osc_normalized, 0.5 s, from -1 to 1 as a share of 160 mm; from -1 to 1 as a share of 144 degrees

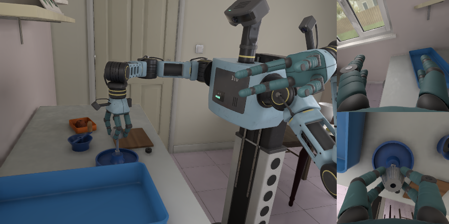R 536 -73 132, 0 0 -100, 22 -98 0, 28, tips 19 -22 130, 19 23 131, -19 23 131, -19 -23 130. L 414 439 423, 97 0 -22, -6 -96 -26, 112, tips 19 66 131, 19 -66 131, -19 -66 131, -19 66 131. Base. Camera 757 735 495, -44 -84 -31, -89 44 7

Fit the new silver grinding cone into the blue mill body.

[0.000, -0.002, -0.074, 0.000, 0.000, 0.000, 0.76, 0.000, 0.000, 0.000, 0.000, 0.000, 0.000, 0.000, 0.000, 0.000, 0.000, 0.000, 0.000, 0.000, 0.000, 0.000, 0.000, 0.000, 0.000, -1.00, 0.000, 0.000, 0.000, 0.000, 0.000, 0.000, 0.000, 0.000, 0.000, 0.000, 0.000, 0.000, 0.000, 0.000, 0.000]
